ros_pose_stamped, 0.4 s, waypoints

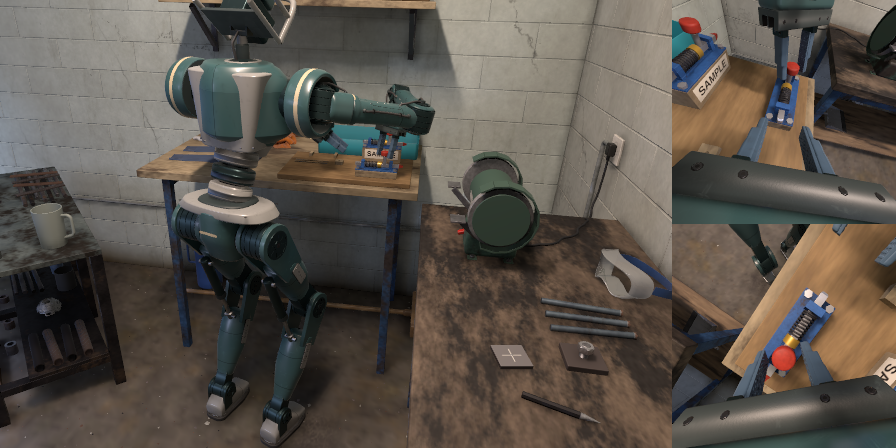R 491 -242 925, -22 10 -97, 40 92 0, 46. L 438 -102 939, 28 -76 -59, -93 -35 1, 44. Base. Camera -1097 -914 1424, 80 43 -41, 49 -87 2
right_pose: {position: {x: 0.4912, y: -0.2422, z: 0.9252}, orientation: {x: -0.201, y: -0.972, z: -0.026, w: 0.117}}
right_gripper: {position: 0.0460}
left_pose: {position: {x: 0.4378, y: -0.1021, z: 0.9388}, orientation: {x: 0.735, y: -0.505, z: 0.370, w: 0.261}}
left_gripper: {position: 0.0445}
base: {forward: 0.0000, left: 0.0000, turn_left: 0.000}

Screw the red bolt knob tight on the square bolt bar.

right_pose: {position: {x: 0.4906, y: -0.2418, z: 0.9257}, orientation: {x: 0.014, y: -1.000, z: -0.005, w: 0.008}}
left_pose: {position: {x: 0.4379, y: -0.1021, z: 0.9387}, orientation: {x: 0.735, y: -0.505, z: 0.370, w: 0.260}}
base: {forward: 0.0000, left: 0.0001, turn_left: 0.000}
